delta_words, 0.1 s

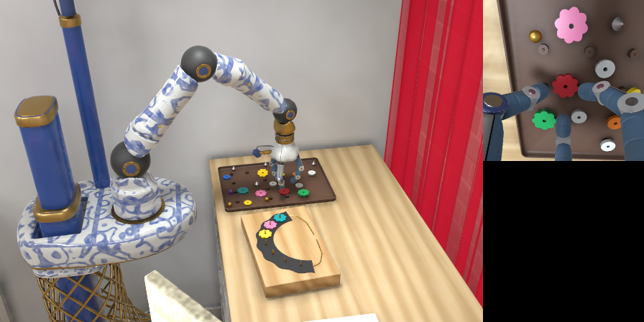R 105 978 1492, 0 100 0, 34 0 94, 38, tips 0 -27 147, 23 13 146, -23 13 147. Base. Camera 1871, -2 52 86, 100 4 0

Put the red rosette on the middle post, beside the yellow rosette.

R right 1 down 2 away 3 tipaway 0 close 1t500500500i500500500m500501500
